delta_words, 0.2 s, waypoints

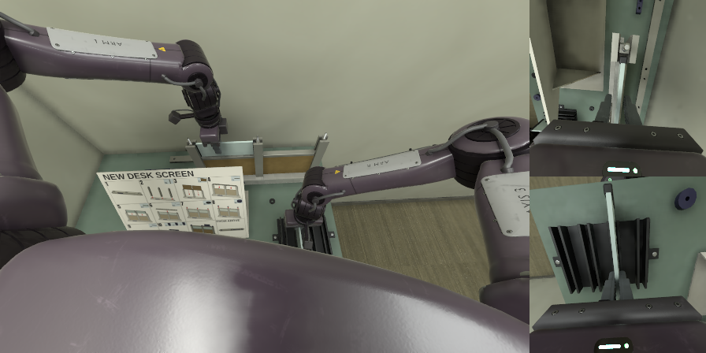R 119 713 185, 0 100 -1, -100 0 -5, 6. L -153 538 403, 0 100 0, -5 0 100, 22. Base. Camera 772, 0 88 48, 100 0 0

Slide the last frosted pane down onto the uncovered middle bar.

R up 3 tipaway 0 close 6 L left 1 up 4 away 1 tipaway 0 B500500500
